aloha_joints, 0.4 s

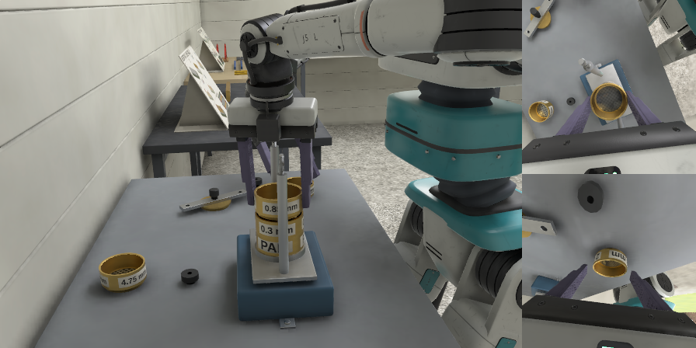R joints 78 84 -108 112 -58 62 -100, 278 -270 50, -22 61 -76, -94 -34 0, 102. L joints 101 38 -101 104 106 -78 128, 426 115 167, -8 -16 -98, -90 43 1, 79. Torso joints 361. Base. Camera 612 837 473, -20 -92 -34, -97 23 -4
[1.765, 0.666, -1.767, 1.820, 1.847, -1.353, 2.233, 0.62, 1.356, 1.467, -1.880, 1.956, -1.014, 1.090, -1.748, 0.80, 0.361, 0.000, 0.000, 0.000]

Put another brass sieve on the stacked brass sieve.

[1.747, 0.668, -1.773, 1.821, 1.833, -1.337, 2.232, 0.54, 1.310, 1.435, -1.897, 1.921, -1.015, 1.040, -1.786, 0.80, 0.362, 0.000, 0.000, 0.000]
